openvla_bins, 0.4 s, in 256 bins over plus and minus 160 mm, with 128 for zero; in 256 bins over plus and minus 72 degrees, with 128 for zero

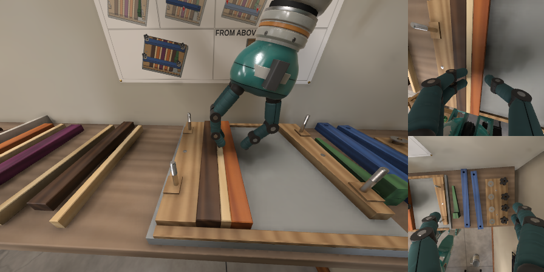R 399 -136 127, 1 67 74, 100 3 -4, 126, tips 0 -75 146, 12 74 147, -12 74 147. L 56 5 250, -24 81 54, 97 22 10, 31, tips 0 24 146, 12 -23 147, -12 -23 147. Base. Head 9 33. Camera 210, 0 -84 -55

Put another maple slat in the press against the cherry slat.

128 128 128 128 128 128 255 128 128 128 128 128 128 128 128 128 104 127 128 128 128 128 38 128 123 128 128 133 128 128 132 128 128 128 128 128 128
